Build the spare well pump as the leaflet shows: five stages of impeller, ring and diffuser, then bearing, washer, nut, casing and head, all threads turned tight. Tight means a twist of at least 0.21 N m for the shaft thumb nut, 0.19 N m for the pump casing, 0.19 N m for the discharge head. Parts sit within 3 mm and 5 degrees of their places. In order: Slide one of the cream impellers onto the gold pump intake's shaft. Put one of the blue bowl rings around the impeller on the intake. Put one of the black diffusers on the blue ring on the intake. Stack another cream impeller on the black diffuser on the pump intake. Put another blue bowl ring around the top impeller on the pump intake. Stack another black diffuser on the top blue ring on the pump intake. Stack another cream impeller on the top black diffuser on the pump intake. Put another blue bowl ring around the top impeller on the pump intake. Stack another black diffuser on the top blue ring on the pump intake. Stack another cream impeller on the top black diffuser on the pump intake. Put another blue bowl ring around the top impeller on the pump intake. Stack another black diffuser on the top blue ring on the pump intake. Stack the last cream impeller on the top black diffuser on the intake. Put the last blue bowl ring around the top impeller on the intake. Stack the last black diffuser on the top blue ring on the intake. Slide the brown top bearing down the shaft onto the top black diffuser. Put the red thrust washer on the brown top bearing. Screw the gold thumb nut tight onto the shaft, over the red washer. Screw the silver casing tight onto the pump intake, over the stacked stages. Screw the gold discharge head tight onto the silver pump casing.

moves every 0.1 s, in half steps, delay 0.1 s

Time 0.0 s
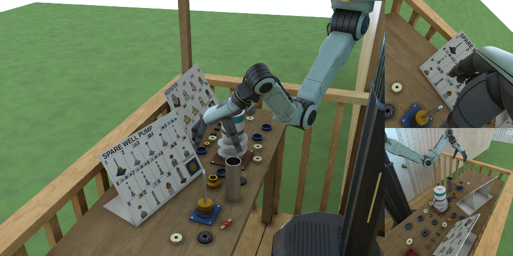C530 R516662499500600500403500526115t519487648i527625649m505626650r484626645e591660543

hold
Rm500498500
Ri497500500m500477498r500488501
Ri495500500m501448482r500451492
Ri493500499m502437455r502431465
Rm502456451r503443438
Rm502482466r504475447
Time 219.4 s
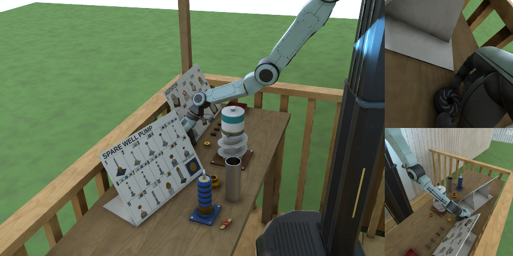C530 R481748623500600500413500451030t521522631i522590632m508553590r487548580e576648618

R500502500t501503499i501496499
Rt500499502i501498499
Rt500502501i501495498m500500497r500500497
Rt500506500i501492498m500499496r500500496
R500500500t500506500i500494499m500500496
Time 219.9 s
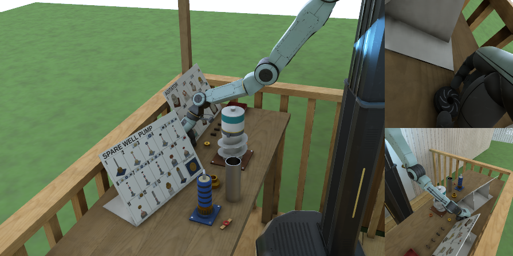C530 R481748623500600500413500451028t522523630i523588630m508553588r487548578e575648618

R500492500t500507499i500493499m500500496r500500497
R500480500t500508498i501493498m500500496r500500497
R500456500t500508497m500500496r500500497
R500434500i501492498m500500496r500501497
R502418499m500500496r500501497
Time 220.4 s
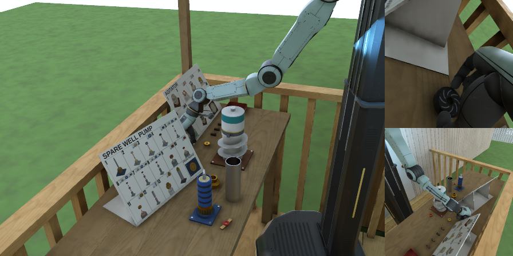C530 R481741623500600500413500451028t521523631i522587631m508553581r487548573e579650617

R502406499
R500398498m500501497r500501497
R501394496
R501392496
R503392495499502498500m500501499r500502499
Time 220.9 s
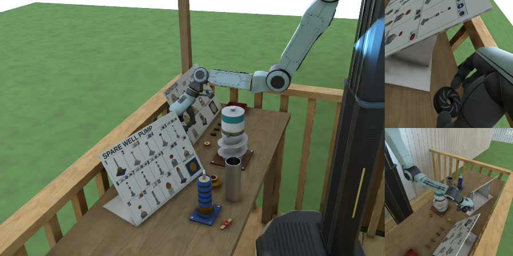C530 R482711622499600500413499451028t521523631i522587631m508554576r487550568e588654614

R504392493499504498500
R507394489
R511396482499504498500
R516398475499510498500
R530430456499516498500
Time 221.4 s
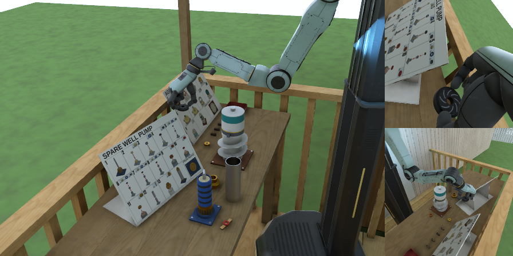C530 R485682619500600500410500456029t521523631i522587631m508554576r487552568e587654613

R542480430499522498500
R543510408499522498500
R536512398498520500500
R526508395498518500500
R520506396500516500500
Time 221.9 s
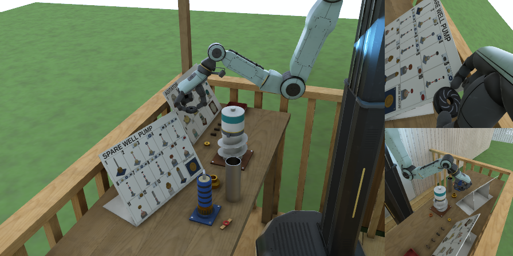C530 R494681597500600499404500473029t521523631i522587631m508554576r487552568e598658605

R516502395500514500500
R514500392500514500500
R512500392500512500500
R512502394500512500500
R512504394500512500500
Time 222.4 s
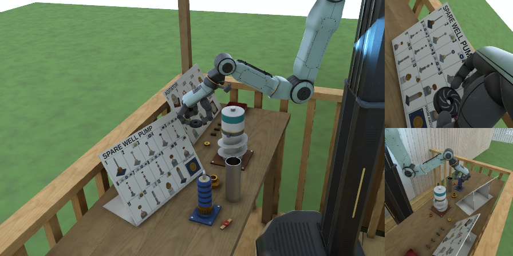C530 R498681568500600500401500487029t521523631i522587631m508554576r487552568e603660597

R512504394498512500500
R512504394498512500500
R512506394500512500500
R511510396500512500500
R511512396500512500500
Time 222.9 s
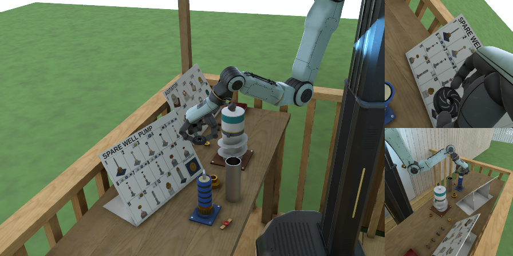C530 R501683539500600500400500499029t521523631i522587631m508554576r487552568e600658587

R510520400500512500500
R509534405498510500500
R507540430498508501500
R505540464
R502528490
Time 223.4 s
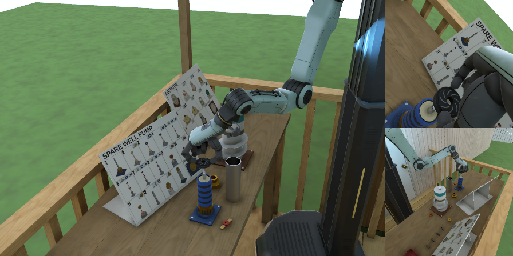C530 R504691515500600500400500509029t521523631i522587631m508554576r487552568e595654574

R502512500
hold
hold
R500502500
R500506502
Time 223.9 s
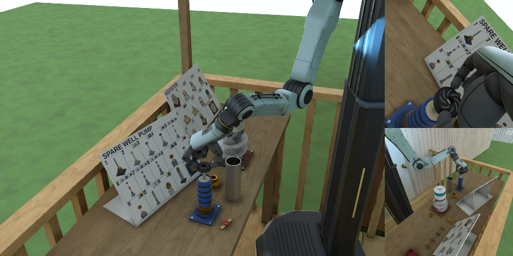C530 R504694514500600500400500509029t521523631i522587631m508554576r487552568e596654574

R499508504
R500508502
R500510500
R500510500
R500510500
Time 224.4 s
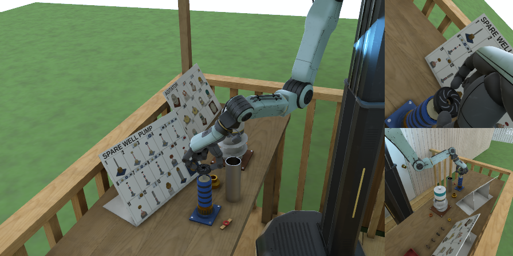C530 R504696515500600500400500509029t521523631i522587631m508554576r487552568e596654575

R502512500
R502512500
R500510500
R500510500
R500510500
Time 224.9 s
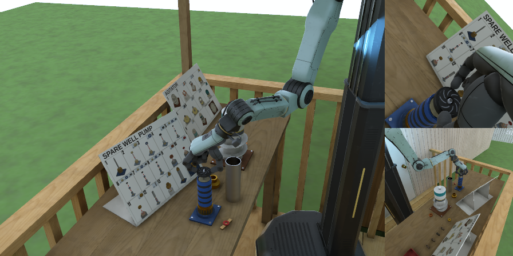C530 R504699515500600500400500509029t521523631i522587631m508554576r487552568e597654575

R500510500
hold
hold
R500500502
R500508502
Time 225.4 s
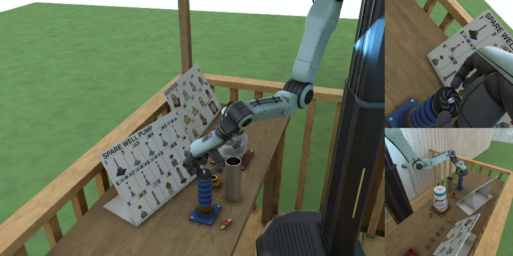C530 R504701515500600500400500509029t521523631i522587631m508554576r487552568e597655575

R501514502498502500500
R500514500496502499500
R500512500
R501512502
R502510500
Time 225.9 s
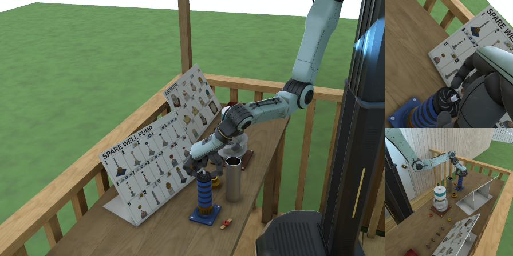C530 R504704515500600498400500510029t521523631i522587631m508554576r487552568e597655576

R500506500
hold
Rt500509497i501493498
hold
Rt501506498i501495499
Rt500502500i500498500
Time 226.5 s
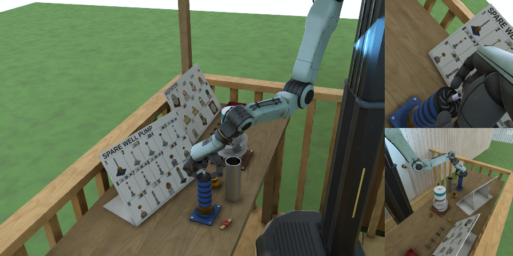C530 R504705515500600498400500510029t522523630i522588631m508554576r487552568e597655576

Rt500499501i499500500
Rt499499502i500501500
Rt499498503
Rt498499503i500502500
Rt498498504i499503500
hold
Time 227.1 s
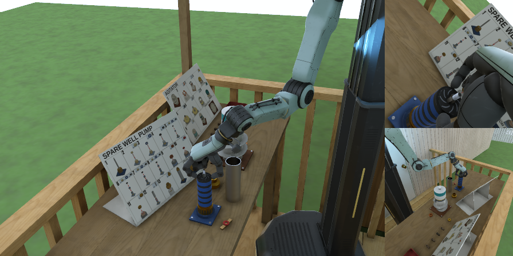C530 R504705515500600498400500510032t520521634i522589631m508554576r487552568e597655576

R500496500t498499502
R500480500i499502503m500499503r500499503
R501462502t501500499m500499507r500498506
R508442518498498501500t503501497m500500507r500499506
R516430537496496501500m500500507r500499506
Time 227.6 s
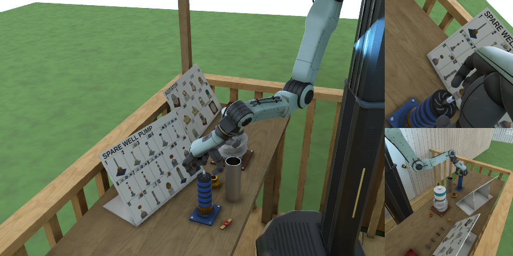C530 R504700515500600498400500509035t519520636i521593634m508553581r487550572e597655576

R525438564496494499500m500499506r500498505
R534456587494494499500t500500499m500499505r500498505
R538474596492492500500
R539482598492492500500m500500502
R539486598492492498500
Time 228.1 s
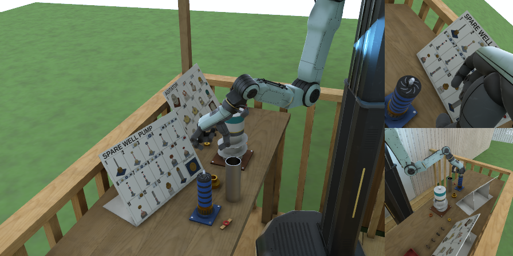C530 R513687536499600491400499503033t521520633i521593634m508553589r487548580e608660589

R541486599492492498500
R541488599494492499500
R539488598494494500500
R538488596492494500500
R537488592492494498500
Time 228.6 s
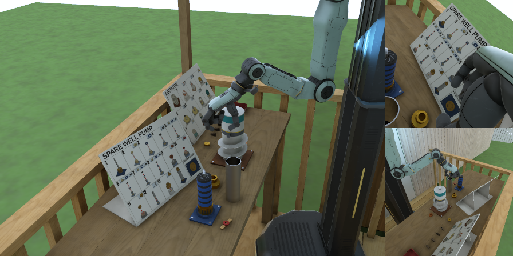C530 R524683562500599483400499496033t521520633i521593634m508553590r487548580e626662602

R533488582494494499500
R530490578496494499500
R529492575497494497500
R530492571495494497500
R528492569494494499500
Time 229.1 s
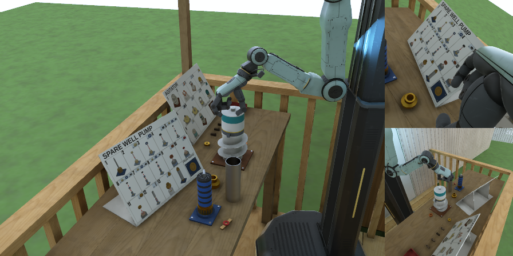C530 R533679584502597477401500490033t521520633i521593634m508553590r487548580e639661601

R528490571496494499500
R528492571497494497500
R528492569495494497500
R530492571495494497500
R531492576495494497500
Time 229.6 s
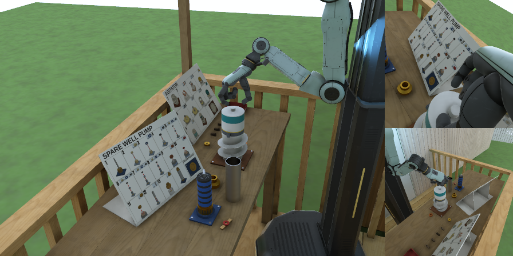C530 R541676603503596471401499484033t521520633i521593634m508553590r487548580e638661595

R530496578493492496500
R532512580493492494500
R534534580493492494500
R528564569495494495500
R520588550497494495500
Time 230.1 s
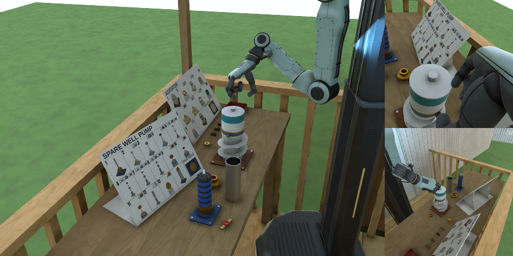C530 R550680624507593465403499478033t521520633i521593634m508553590r487548580e629662597

R513600532499496498500
R509602523499498498500
R508604516
R505606514
R504606509
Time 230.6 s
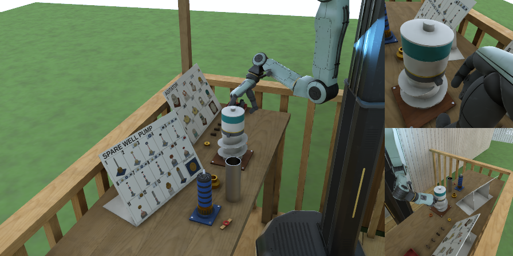C530 R554711632510592462403500475033t521520633i521593634m508553590r487548580e628662597

R502604507
R501602504502500500500
R501596502
R502574500
R502548500
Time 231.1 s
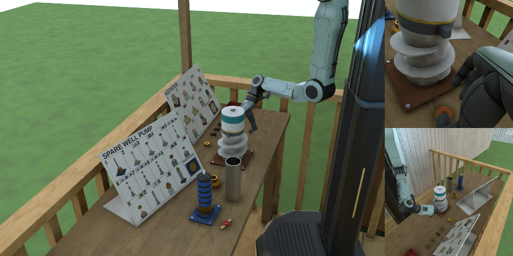C530 R554736633510592461403500475033t521520633i521593634m508553590r487548580e626662600

R500524500
hold
hold
hold
R500508500t501501497i501498497
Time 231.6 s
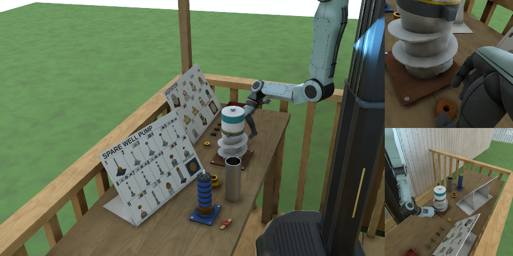C530 R554740633510592462403500475033t521520633i521593634m508553590r487548580e625662601

R500518502t501505496i501494496
R500526502
R500528500500498500500t500501500i500499500
R500524500t500503499i500497499m500500497r500500498
R500516500t500500499i500499500m499500500r500500501
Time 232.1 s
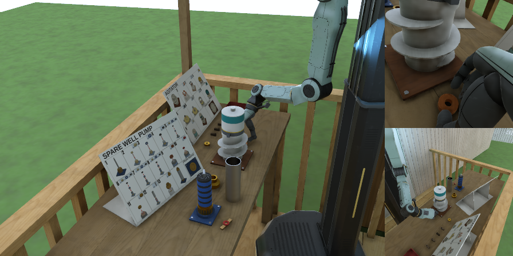C530 R554746633510592462403500474027t522524630i522588631m508553590r487548580e624662603

Rt500499500i500498499m500500501r500500501
R500502500t501500500i500501500r500500501
Rt500501500
hold
Rt500502500i500498501
Rt500505500i500495500
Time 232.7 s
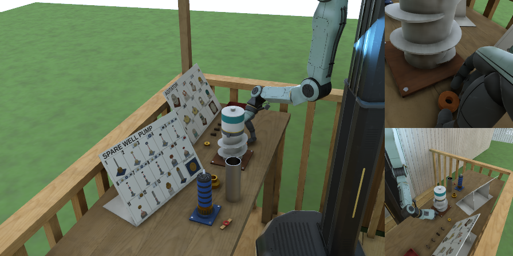C530 R554748633510592462403500474025t522526629i522587630m508553590r487548580e623662604

hold
Ri501495500
Rt500502500i500495500
Ri500495500
Rt500498499i500499499
Rt501502498i501497498m500500498r500500498
